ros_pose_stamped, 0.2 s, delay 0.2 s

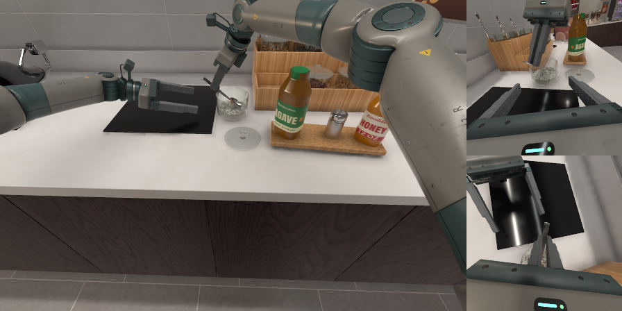R 838 88 116, 31 41 -86, 92 -34 18, 11. L 791 167 83, 25 -93 -28, -97 -26 0, 128. Camera 140 4 432, 73 2 -69, 3 -100 0
right_pose: {position: {x: 0.8382, y: 0.0882, z: 0.1158}, orientation: {x: -0.776, y: -0.570, z: -0.258, w: 0.075}}
right_gripper: {position: 0.0105}
left_pose: {position: {x: 0.7909, y: 0.1674, z: 0.0827}, orientation: {x: 0.634, y: -0.486, z: 0.477, w: 0.366}}
left_gripper: {position: 0.1277}

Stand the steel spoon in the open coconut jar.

right_pose: {position: {x: 0.8380, y: 0.0883, z: 0.1156}, orientation: {x: -0.776, y: -0.570, z: -0.258, w: 0.075}}
right_gripper: {position: 0.0455}
left_pose: {position: {x: 0.7910, y: 0.1677, z: 0.0825}, orientation: {x: 0.634, y: -0.486, z: 0.477, w: 0.366}}
